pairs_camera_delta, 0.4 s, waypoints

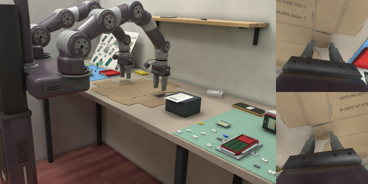R 118 -26 1447, -3 94 35, -63 -29 72, 50. L -78 -99 1666, 2 96 29, -66 -20 73, 50. Base. Camera 1306, 2 -95 -30

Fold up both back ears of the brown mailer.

R: position x=+5 y=+31 z=+3 rotation rx=+3.6 ry=-1.0 rz=+3.0 | L: position x=-5 y=+27 z=+15 rotation rx=-3.5 ry=+1.0 rz=-2.8 | base forward=+0 left=+0 turn_left=+0.0
